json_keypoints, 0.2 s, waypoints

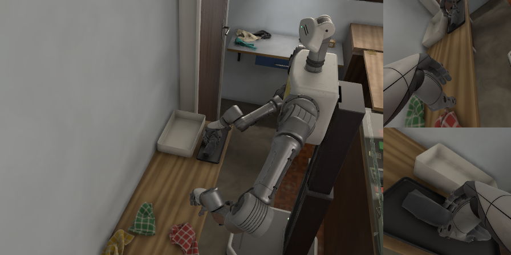R 462 -170 23, -3 10 -99, 100 -4 -3, 44, tips 13 20 134, 25 79 135, 7 79 135, -11 79 132. L 397 328 82, 15 9 -98, -50 87 0, 39, tips 14 -23 134, 25 -79 135, 7 -79 135, -12 -79 131. Base. Camera 178 1222 1371, 21 -72 -66, -96 -29 1
{"right": {"points": [465.3, -182.6, 142.5, 430.1, -169.3, 24.2, 493.7, -171.6, 22.2], "thumb": [13.5, 19.5, 133.9], "index": [25.1, 79.4, 135.5], "middle": [6.8, 79.2, 135.0], "ring": [-11.0, 79.3, 131.9]}, "left": {"points": [378.1, 317.1, 200.4, 381.8, 353.2, 82.2, 411.6, 301.8, 82.4], "thumb": [14.0, -23.0, 134.1], "index": [25.1, -78.5, 135.2], "middle": [6.5, -78.6, 135.5], "ring": [-11.6, -79.0, 131.1]}, "base": [0.0, 0.0, 0.000]}

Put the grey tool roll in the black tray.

{"right": {"points": [465.3, -182.6, 142.5, 424.7, -169.2, 24.3, 499.1, -171.9, 22.0], "thumb": [12.8, 16.0, 134.0], "index": [25.0, 86.5, 135.4], "middle": [6.9, 86.4, 135.5], "ring": [-11.0, 86.6, 130.8]}, "left": {"points": [378.3, 317.2, 200.3, 382.0, 353.3, 82.2, 411.7, 301.9, 82.3], "thumb": [14.1, -22.7, 134.1], "middle": [6.5, -78.0, 135.4]}}
